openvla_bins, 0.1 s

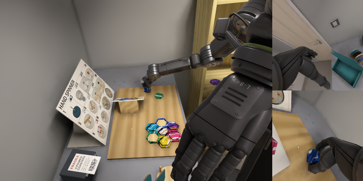R 70 -14 1190, 11 78 61, -40 -53 75, 56, tips 12 5 105, 20 74 105, 6 74 105, -8 34 55, -18 32 50. L 93 85 251, 10 78 61, 82 -42 40, 81, tips 13 10 103, 18 -89 104, 3 -90 105, -11 -90 102, -24 -88 86. Base. Camera 749, -10 -78 -61

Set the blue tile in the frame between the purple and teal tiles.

128 128 128 128 128 128 179 128 128 128 128 128 128 128 128 128 128 128 128 128 128 128 128 128 128 128 128 128 255 128 128 128 128 128 128 128 128 128 128 128 128 128 128 128 128 128 128
